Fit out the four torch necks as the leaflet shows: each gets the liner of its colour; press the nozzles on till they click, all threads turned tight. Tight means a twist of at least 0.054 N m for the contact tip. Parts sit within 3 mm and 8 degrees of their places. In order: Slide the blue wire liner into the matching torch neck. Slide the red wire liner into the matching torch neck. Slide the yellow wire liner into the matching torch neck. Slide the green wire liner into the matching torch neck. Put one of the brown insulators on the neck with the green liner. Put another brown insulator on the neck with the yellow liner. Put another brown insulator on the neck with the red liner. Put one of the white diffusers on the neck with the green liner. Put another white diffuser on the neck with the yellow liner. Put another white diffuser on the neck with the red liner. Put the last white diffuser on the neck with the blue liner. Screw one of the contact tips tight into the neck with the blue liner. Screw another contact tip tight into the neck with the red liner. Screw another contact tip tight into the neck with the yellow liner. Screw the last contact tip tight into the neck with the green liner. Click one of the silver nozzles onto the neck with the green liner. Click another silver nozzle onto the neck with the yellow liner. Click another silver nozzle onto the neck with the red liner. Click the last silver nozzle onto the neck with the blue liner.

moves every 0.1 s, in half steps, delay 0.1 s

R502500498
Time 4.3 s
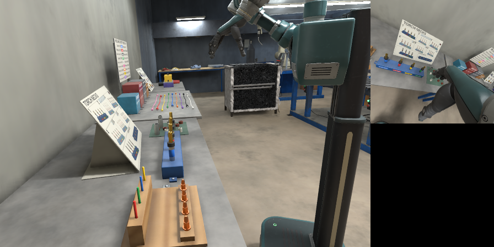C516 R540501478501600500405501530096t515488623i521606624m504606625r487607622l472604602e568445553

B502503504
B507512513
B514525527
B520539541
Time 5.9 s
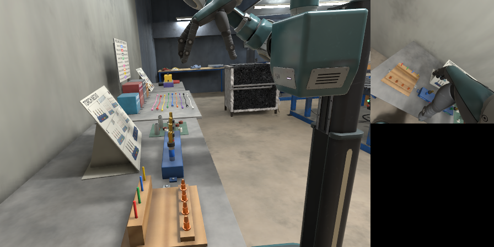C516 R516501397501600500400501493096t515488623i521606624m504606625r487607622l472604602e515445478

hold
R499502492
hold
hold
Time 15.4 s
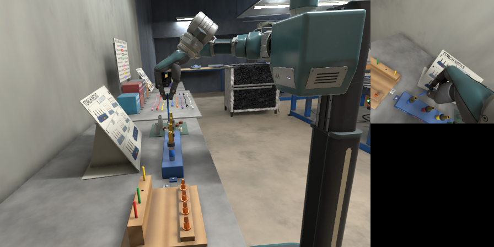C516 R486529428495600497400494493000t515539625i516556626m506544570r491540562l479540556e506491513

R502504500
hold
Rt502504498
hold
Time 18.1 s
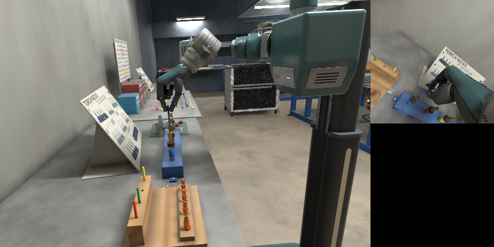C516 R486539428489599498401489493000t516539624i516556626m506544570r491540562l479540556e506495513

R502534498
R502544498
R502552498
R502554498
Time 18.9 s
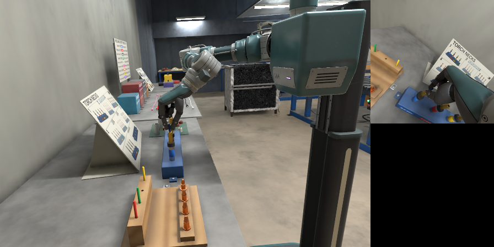C516 R486554428489599498401489493000t516539624i516556626m506544570r491540562l479540556e507504513

R502504498t499504499i501495498
hold
hold
hold
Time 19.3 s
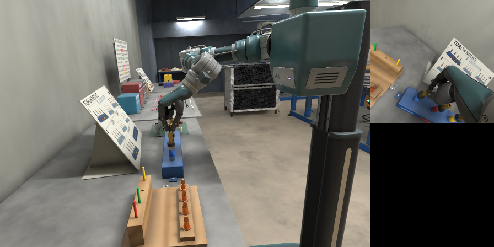C516 R486555428489599498401489493000t515538624i516555625m506544570r491540562l479540556e507504513

Rt500502500i500498500
R502496498t501500500i499500500
Rt500499500i500501500
R503494496t500498500i500501500
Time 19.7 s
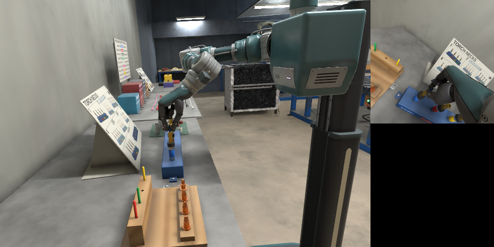C516 R486555428489599498401489493000t515537625i516556626m506544570r491540562l479540556e507504513

R501492492t500498500i500502500
R499488480t500497500i500503500
R494490455t500496500i499505500m500500502r500500502l500500501
R490496428500500498500i499505500l500500502
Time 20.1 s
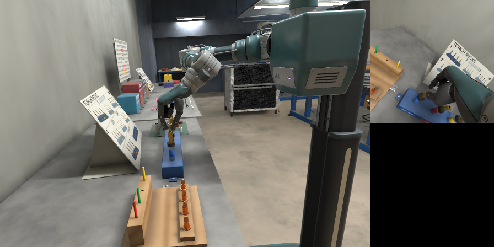C516 R486553426489599498401489493002t515534625i516558626m506544570r491540562l479540556e506504512

R485502401501500496500m500500502
R483506387501500496500m500500502r500500502l500500502
R482510379501500496500e482512382
R482514379501500496500m500500502r499500502e491518388
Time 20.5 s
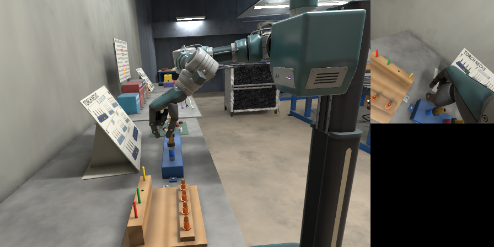C516 R482554406492600499401492493006t515532625i515562626m506544573r491540565l478540558e501504494

R482516380501500494500l501499501
R482518380501498494500r500500501
R480518380501500496500
R480518380501500496500
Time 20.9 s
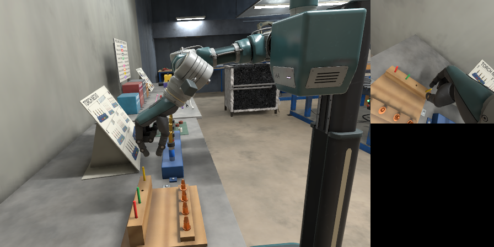C516 R478557382497600500400497492006t515532625i515562626m506544574r490540566l479539559e500506471

R481520384499500496500
R482522393e536512394
R487524416498500500500e538520414
R490524440500500500500e533514434
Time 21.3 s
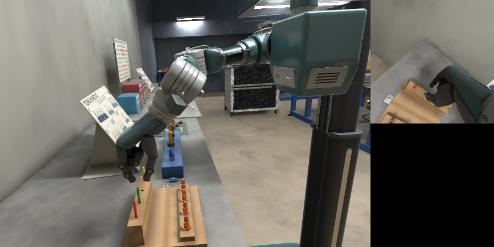C516 R474562360500600500400500492006t515532625i515562626m506544574r490540566l479539559e506507448

R494520471e521512464
R497516492e508508487
hold
hold
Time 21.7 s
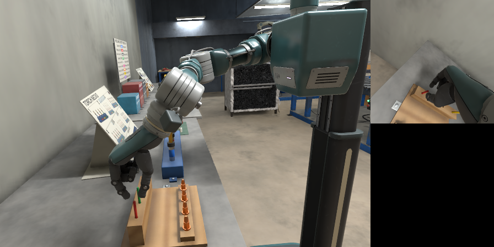C516 R473566354500600500400500492006t515532625i515562626m506544574r490540566l479539559e511510438

R502500502
hold
hold
hold
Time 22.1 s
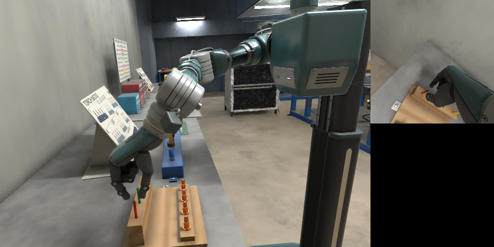C516 R473566354500600500400500492006t515532625i515562626m506544574r490540566l479539559e510510439

hold
R501498504
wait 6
R502508500
R502518500
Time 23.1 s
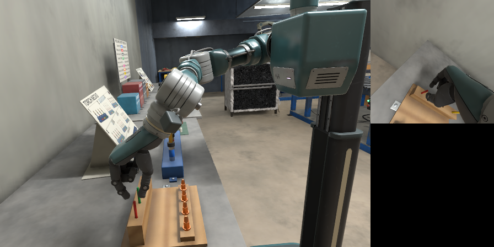C516 R473566354500600500400500492006t515532625i515562626m506544574r490540566l479539559e510510439

R502526502
R500526502
R500522502
R502516500
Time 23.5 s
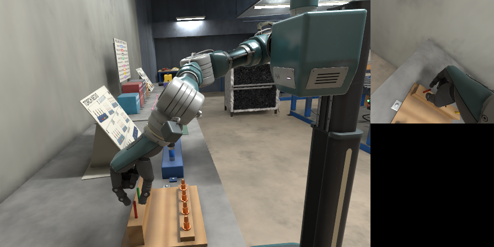C516 R473570354500600500400500492006t515532625i515562626m506544574r490540566l479539559e511512439

hold
R502502502
hold
hold
Rt500507500i500494500
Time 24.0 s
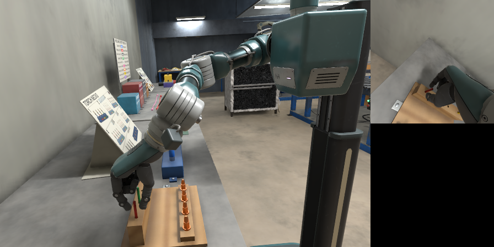C516 R473573354500600500400500492006t515532625i515562626m506544574r490540566l479539559e511513439

hold
Rt500507500i501493500
Rt500506499i501493499
R502492502t501503499i501495499
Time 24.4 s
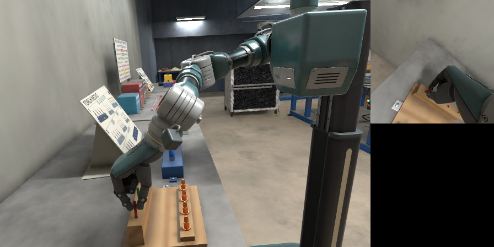C516 R473573354500600500400500492000t515538625i516556626m506544574r490540566l479539559e511513439

R502478502t501506498i501496498m500500498r500500498l500500499
R502456500m500500497r500500497l500500498
R504432501m500500497l500500498
R505418507t500505499m500500497r500500498l500501498
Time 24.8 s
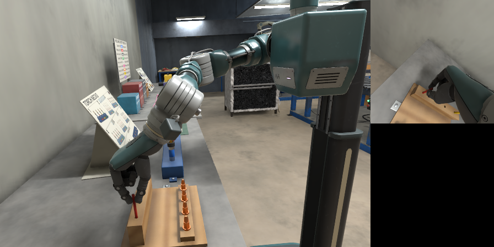C516 R473567354500600500400500492000t515539625i516556626m506544572r490540564l479539558e511511439

R506416519e483462520
R507416537e479470539
R506410557r500501499l500500499e471450563
R508408574498500502500e466432574
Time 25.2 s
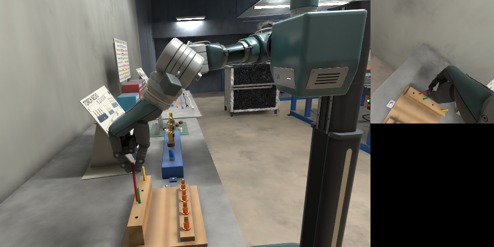C516 R474550359500600500400500492000t515539625i516556626m506544570r490540563l479540556e507504443

R513412584e470430585
R515424595e477430596
R514434605500500500500e482440601
R515454613
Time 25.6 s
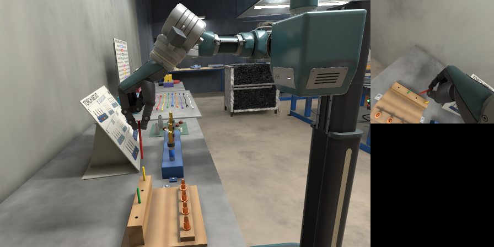C516 R476534376498600498400498492000t515540625i516556626m506544570r490541562l478540556e501490460

R516466617500500500500
R516478619
R516486621502500502500
R518492621
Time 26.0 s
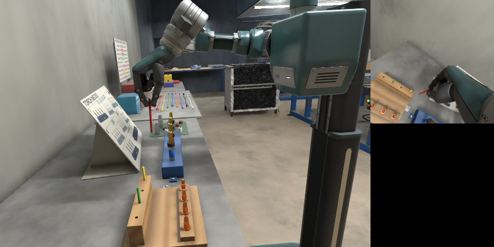C516 R478527400497600498400497492000t515540625i516556626m506544570r490541562l478540556e500484483

R518498620
R516500619500502500500
R516504619
R516504619500500502500
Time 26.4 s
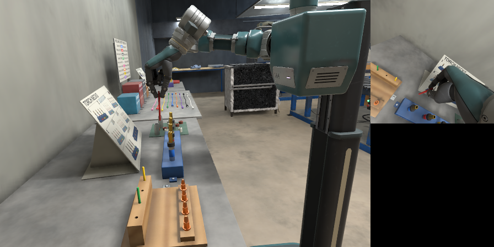C516 R481526424495600498400495493000t515540625i516556626m506544570r490541562l478540556e504484507

R517508615
R515510601e565530604
R512514578e556536580
R507516549
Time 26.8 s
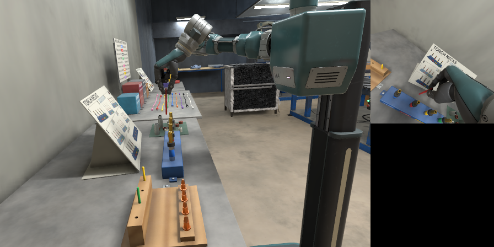C516 R484528446494600497400494493000t515540625i516556626m506544570r490541562l478540556e516488530

R505516521
R501512504
hold
R502502498
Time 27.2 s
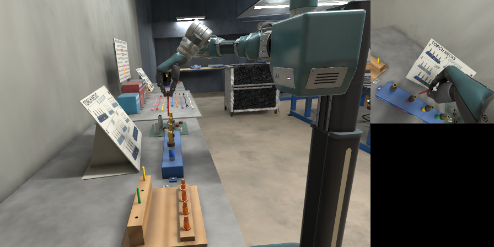C516 R484531451495600498400495493000t515540625i516556626m506544570r490541562l478540556e521492536

hold
hold
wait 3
R503498494
hold
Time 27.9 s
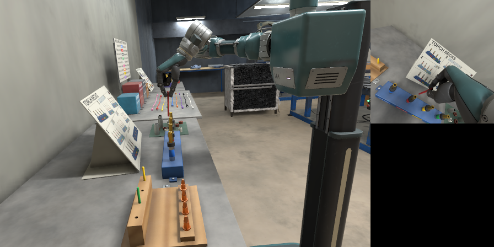C516 R484531451495600498400495493000t515540625i516556626m506544570r490541562l478540556e521492536

hold
hold
hold
Rt501504498
hold
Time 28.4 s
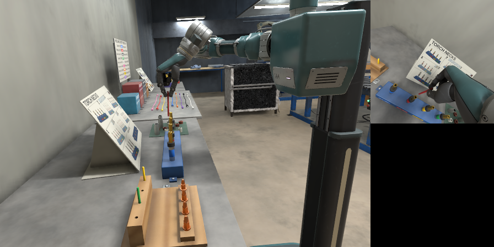C516 R484531451495600498400495493000t515540625i516556626m506544570r490541562l478540556e521492536

hold
hold
hold
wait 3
R503506496
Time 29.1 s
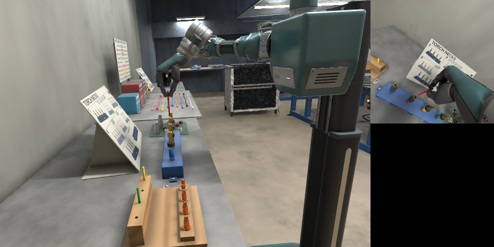C516 R484531451495600498400495493000t515539624i516556626m506544570r490541562l478540556e521492536

R503514496502500500500
R503524496504500499500
R503528496
R503526496
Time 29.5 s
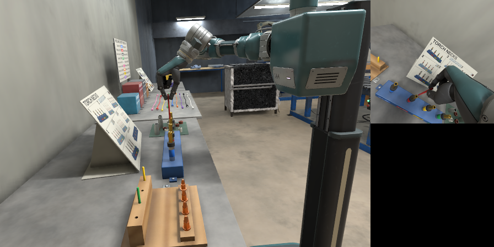C516 R485534451495600499400495493000t515539624i516556626m506544570r490541562l478540556e520493535

R503520496502500500500
R502514498
R502514498
R502516498
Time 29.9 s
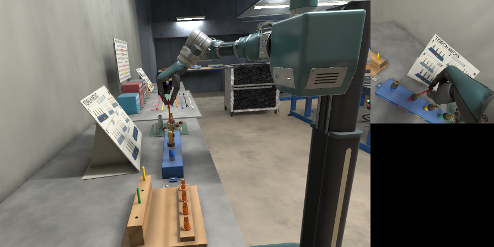C516 R485538450496600500400496493000t515539624i516556626m506544570r490541562l478540556e520495535

R502522498
R502534498
R502544498
R502552498
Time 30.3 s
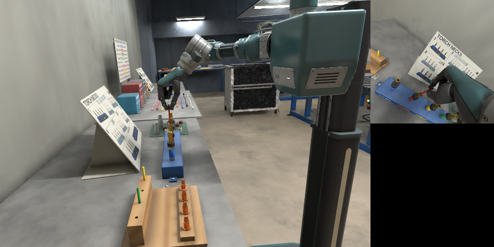C516 R485544450496600500400496492000t515539624i516556626m506544570r490541562l478540556e520497535

R503554496
R503544496
R502528498
R502514498
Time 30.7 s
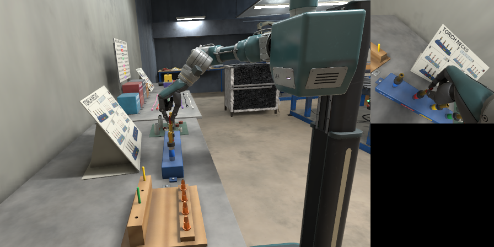C516 R485553450496600500400496493000t515539624i516556626m506544570r490541562l478540556e520503535

R502510498
hold
hold
hold
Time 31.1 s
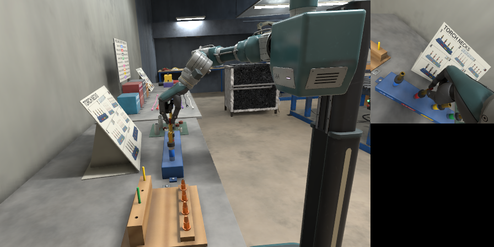C516 R485555450496600500400496493000t515539624i516556626m506544570r490541562l478540556e520504535

R502496498t501503499i500497499
Rt500501500i500499500
R502496498t500499500i500501500
R503494496t500499500i500501500
